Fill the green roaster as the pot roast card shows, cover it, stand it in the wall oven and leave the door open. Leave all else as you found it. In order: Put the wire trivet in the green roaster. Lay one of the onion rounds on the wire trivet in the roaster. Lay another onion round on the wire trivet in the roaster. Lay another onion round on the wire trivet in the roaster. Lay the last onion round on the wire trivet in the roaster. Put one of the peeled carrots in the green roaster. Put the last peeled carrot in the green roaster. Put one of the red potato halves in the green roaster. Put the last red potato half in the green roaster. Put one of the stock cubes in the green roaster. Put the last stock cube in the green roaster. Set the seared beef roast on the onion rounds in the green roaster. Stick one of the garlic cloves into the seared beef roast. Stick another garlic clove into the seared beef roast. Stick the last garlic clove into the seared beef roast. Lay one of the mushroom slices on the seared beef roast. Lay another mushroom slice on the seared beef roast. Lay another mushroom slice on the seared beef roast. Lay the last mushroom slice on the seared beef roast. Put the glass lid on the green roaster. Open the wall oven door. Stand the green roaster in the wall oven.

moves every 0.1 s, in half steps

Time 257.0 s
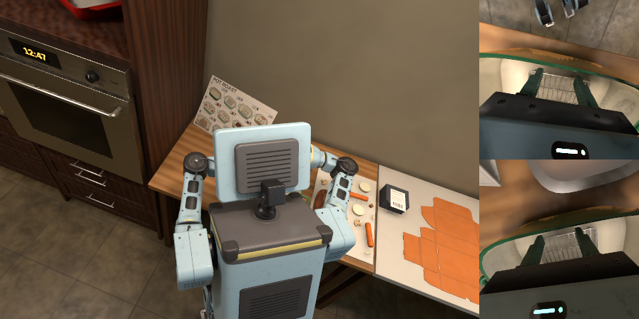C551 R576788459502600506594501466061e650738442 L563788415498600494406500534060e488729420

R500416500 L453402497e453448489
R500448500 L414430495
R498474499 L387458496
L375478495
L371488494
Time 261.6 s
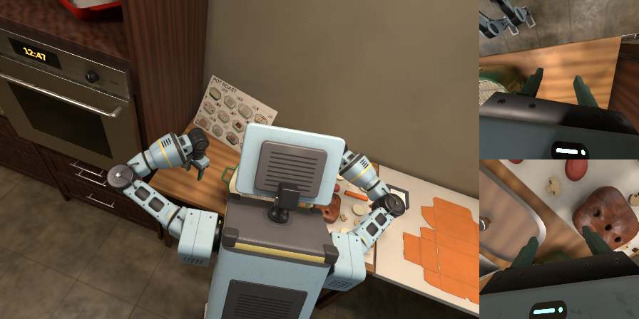C551 R642779459502600503557501418087e686737396 L485767437495600494423500564060e425732401

R593524561500528502500
R595524562500528502500
R593526561498528502500
R591526561498530502500
R585522557500528500500
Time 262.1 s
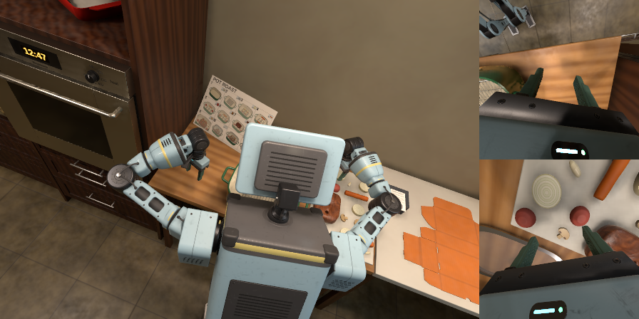C551 R664785473500600500536500407087e683739400 L485767437495600494423500564060e425732401

R576520552500524500500
R555514540500516500500
R534508525500510500500
R515504513
R502500504502502498500
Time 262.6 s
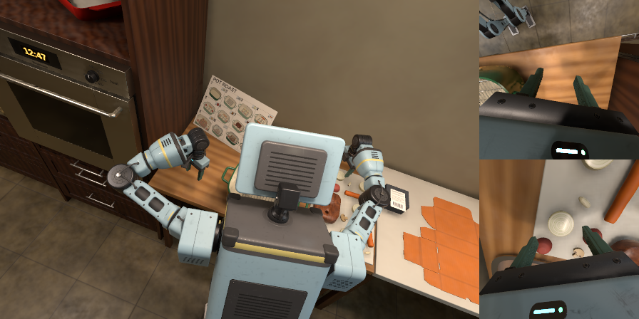C551 R680789483499600499520499402087e675740407 L485767437495600494423500564060e425732401

hold
R500500500
hold
hold
R500500502
hold
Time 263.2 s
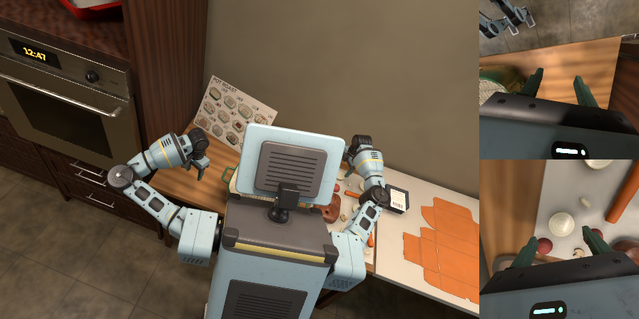C551 R680789484500600500520500402087e675740407 L485767437495600494423500564060e425733401

hold
hold
R500512498500500500497
R500526498
R502546496500500502497
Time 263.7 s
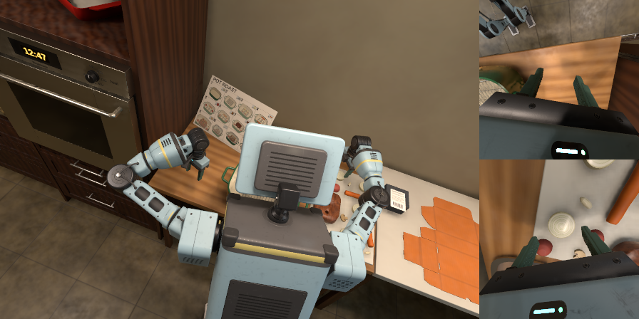C551 R680791483500600500520500402084e675741407 L485767437495600494423500564060e425733401

R502556494e507520493
R502552494500500500497
R500534496
R500518498500500500497
R500504500
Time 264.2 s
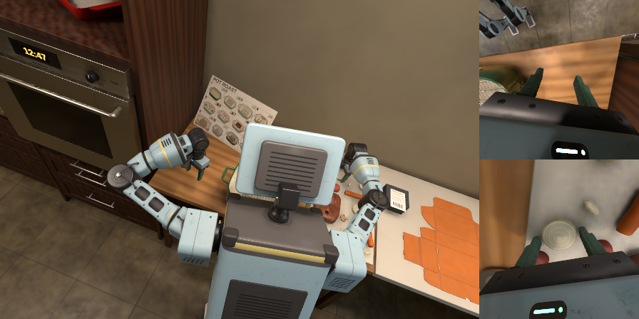C551 R680803482500600500520500402075e676745405 L485767437495600494423500564060e425732401

hold
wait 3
R500502500
R500506500
R500508500
R500508500
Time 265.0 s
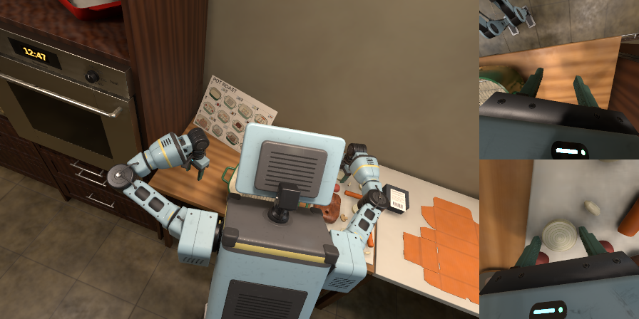C551 R680804482500600500520500402075e676746405 L485767437495600494423500564060e425732401

R500506500
R500500500
hold
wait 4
R500498500500500500497
R500496500
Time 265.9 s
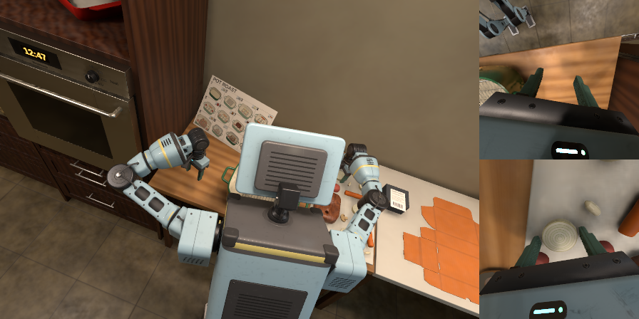C551 R680804482500600500520500402075e676746405 L485767437495600494423500564060e425732401

R500496500500500500497
hold
R500500500500500500497
hold
R500500500500500500497
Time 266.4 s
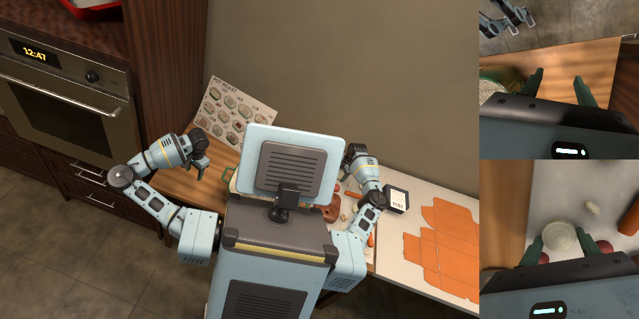C551 R680803482500600500520500402065e676745405 L485767437495600494423500564060e425732401

hold
R500500500500500500497
hold
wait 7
R498484498
R496462498
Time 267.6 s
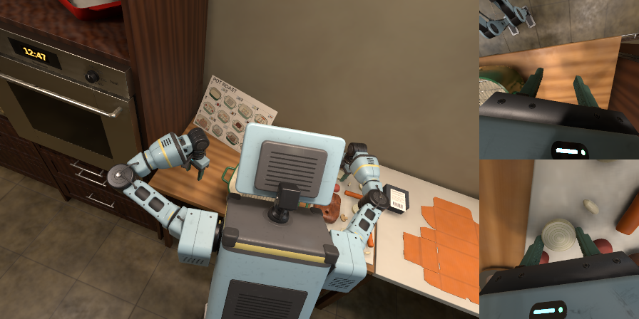C551 R680801482500600500520500402062e677745405 L485767437495600494423500564060e425732401

R479434494
R459418487500498500500
R428424480500496500500
R401442472500494500500e509480493
R389458469498492500500e504480496
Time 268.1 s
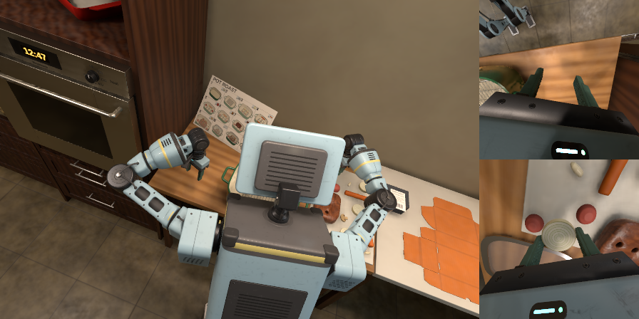C551 R662783477500600501523500403062e680739403 L485767437495600494423500564060e425732401

R385466467498492500500
R381472466498494502500
R381474466500494502500
R381478466500494500500
R379480468500492500500e464488529
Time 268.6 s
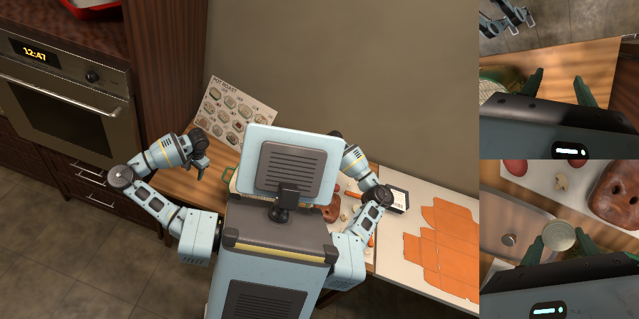C551 R631776468500600500529500404062e676736406 L485767437495600494423500564060e425732401

R379482468498492502500e457488534
R381486466498492502500e455490534
R381492466498494500500
R379490466500494500500
R379492466500492500500
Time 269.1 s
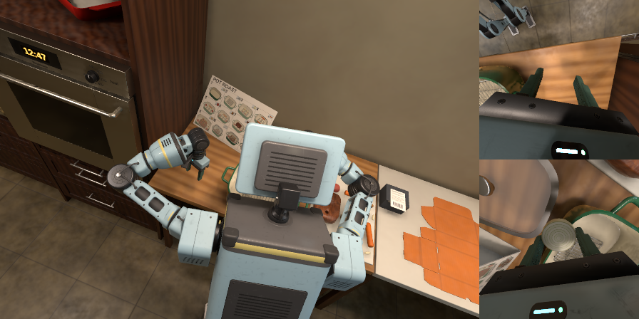C551 R602773460500600500535500406062e663734415 L485767437495600494423500564060e425732401

R379500466500492502500e425494536
R379502466500492502500e420492533
R383504465500494500500e416494529
R391516469500494500500e418504525
R408528473500494502500e431510518
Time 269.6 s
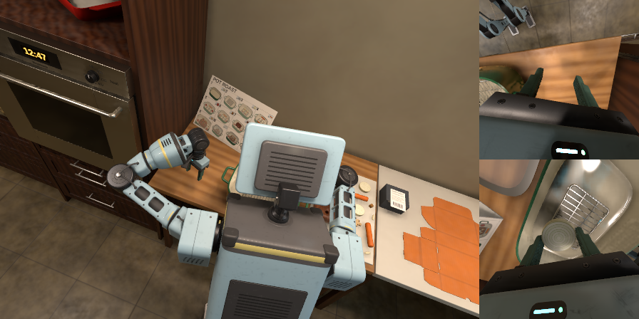C551 R568775450500600500542500409062e641733424 L485767437495600494423500564060e425732401

R443534485
R477534494
R496524498
hold
hold
